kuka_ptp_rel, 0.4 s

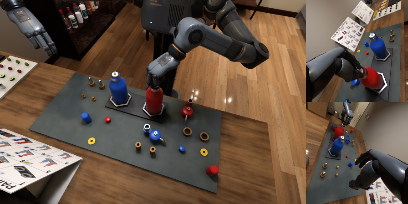R joints 32 81 -1 97 111 -90 -35, 532 -381 307, 0 0 -100, 51 86 0, 54, tips 17 11 124, 27 82 125, 6 82 125, -13 41 66. L joints 49 56 -35 130 67 -78 29, 510 59 238, 0 -2 -100, -71 70 -2, 6, tips 17 -34 124, 24 -57 125, 6 -57 125, -13 -42 59. Torso joints 720. Base. Camera 910 147 704, -54 -13 -83, -28 96 4

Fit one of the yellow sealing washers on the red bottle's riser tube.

R: PTP_REL {A1 -0.04, A2 0.02, A3 0.05, A4 0.03, A5 0.02, A6 0.01, A7 0.01}
R: GRIP(54.5)
L: GRIP(23.9)
L: SET_thumb({thumb_x 0.0, thumb_y 6.4, thumb_z -0.1})
L: SET_index({index_x 1.2, index_y -9.2, index_z 0.0})
L: SET_middle({middle_x 0.0, middle_y -9.2, middle_z -0.1})
L: SET_ring({ring_x 0.1, ring_y 1.5, ring_z 6.9})
